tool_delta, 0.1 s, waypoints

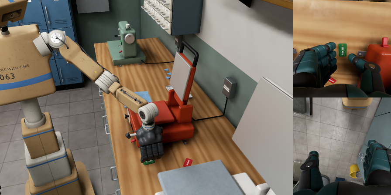R -657 788 501, 0 100 0, 90 0 44, 156, tips 0 -96 181, 43 93 184, 14 93 184, -14 93 184, -43 93 184. L 2 931 882, 0 100 -1, -29 1 96, 39, tips 0 34 180, 43 -31 183, 14 -31 183, -14 -31 183, -43 -31 183. Camera 1002, -1 55 83, 100 1 0

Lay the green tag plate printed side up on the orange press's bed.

R501500500 L500500517500499501501t500500500i500500500m500500500r500500500l500500500
